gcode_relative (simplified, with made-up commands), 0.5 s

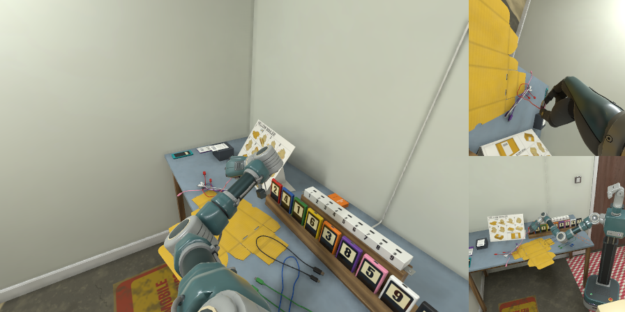R 127 -804 1029, 3 -71 -70, 100 4 0, 3, tips 15 34 123, 16 60 124, 7 45 62, -10 43 56, -22 42 51. Base. Head -84 28. Camera 61 -97 1499, 9 -88 -47, -99 -11 0

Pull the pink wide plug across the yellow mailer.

G91 G1 X-18.4 Y41.7 Z-6.5 A-3.0 B0.2 C-1.5 S0.0
